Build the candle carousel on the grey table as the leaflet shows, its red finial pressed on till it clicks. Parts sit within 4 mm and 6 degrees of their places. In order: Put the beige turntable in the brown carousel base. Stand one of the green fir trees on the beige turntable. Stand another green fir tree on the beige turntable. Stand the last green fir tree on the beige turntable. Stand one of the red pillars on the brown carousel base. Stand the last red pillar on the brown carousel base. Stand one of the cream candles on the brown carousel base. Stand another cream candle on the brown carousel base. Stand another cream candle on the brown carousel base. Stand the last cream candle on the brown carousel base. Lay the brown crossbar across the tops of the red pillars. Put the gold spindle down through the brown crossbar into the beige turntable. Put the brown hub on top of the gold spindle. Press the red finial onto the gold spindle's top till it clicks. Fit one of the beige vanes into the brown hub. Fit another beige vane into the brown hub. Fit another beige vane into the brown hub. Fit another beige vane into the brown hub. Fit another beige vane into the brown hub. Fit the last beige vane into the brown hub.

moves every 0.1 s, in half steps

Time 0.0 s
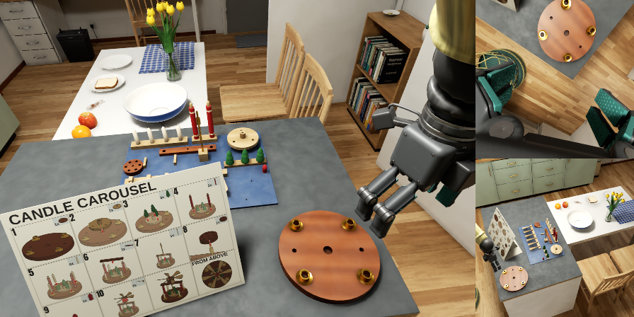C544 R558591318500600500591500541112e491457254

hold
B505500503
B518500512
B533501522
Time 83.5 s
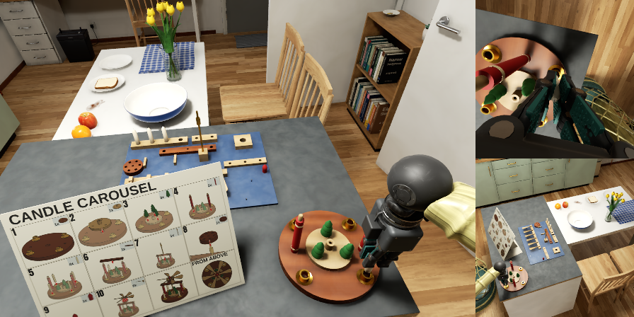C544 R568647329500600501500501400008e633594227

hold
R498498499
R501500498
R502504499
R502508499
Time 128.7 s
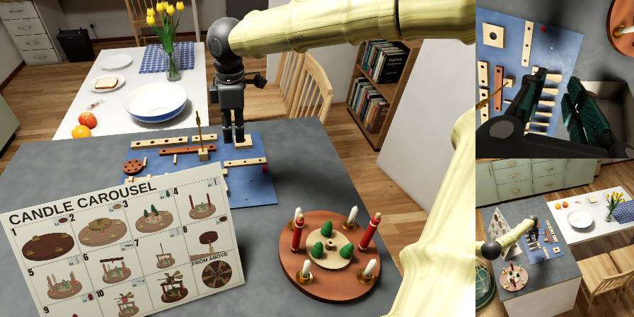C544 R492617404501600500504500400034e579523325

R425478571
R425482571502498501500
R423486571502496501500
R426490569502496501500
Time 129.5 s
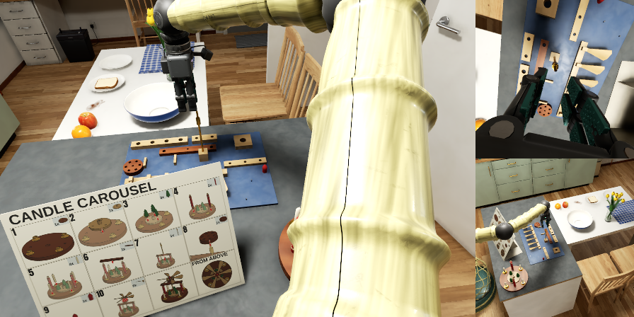C544 R459616435500600500508500400034e540529348

R441552559502498501500
R452572547502498501500
R471590530
R490600514
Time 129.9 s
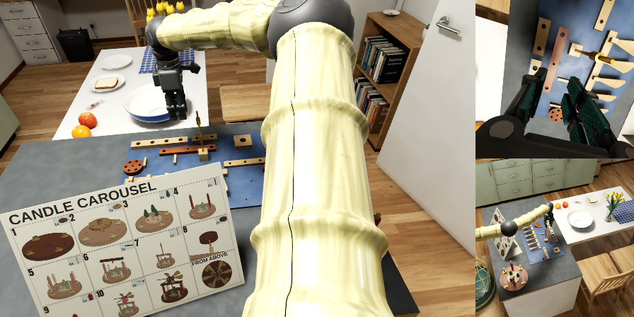C544 R450632444500600499509499400034e525541355

R501606502
R502604499
R502596499
R502582501
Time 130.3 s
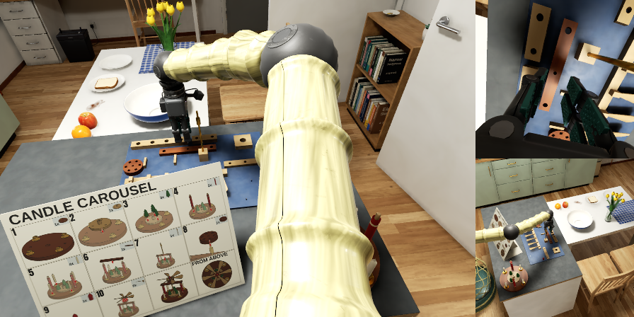C544 R450654444500600500509500400034e522554357

R502562501
R501540498
R501518498
hold
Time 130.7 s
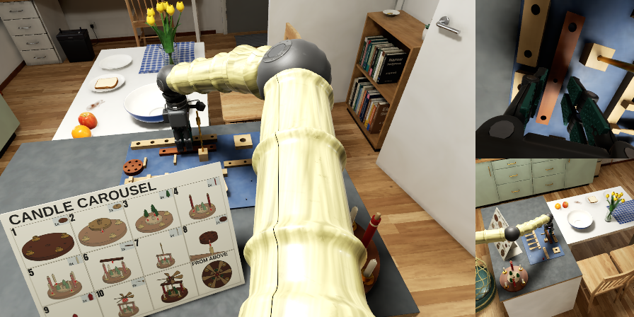C544 R450662444500600500509500400034e521560358

hold
R500500500
R500502500
R500506500501498498500
R500508500
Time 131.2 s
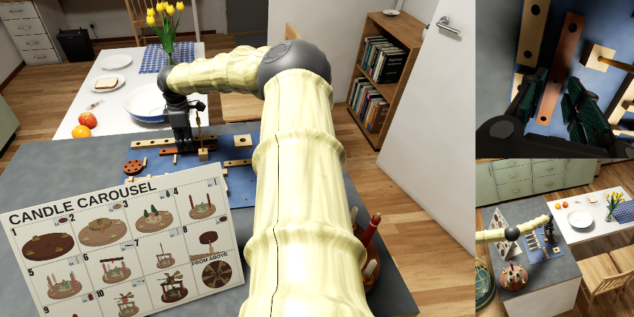C544 R451662444501600500509500400034e521560358

R500508500500500500500
R500508500
R500510500
R498510499
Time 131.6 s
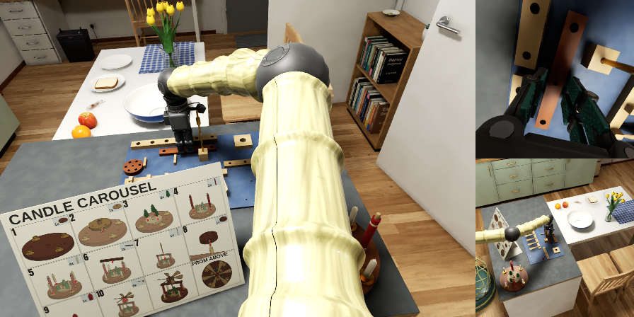C544 R451664445501600500509500400034e520562358

R498510499
R498510499
R500510500
R500508500
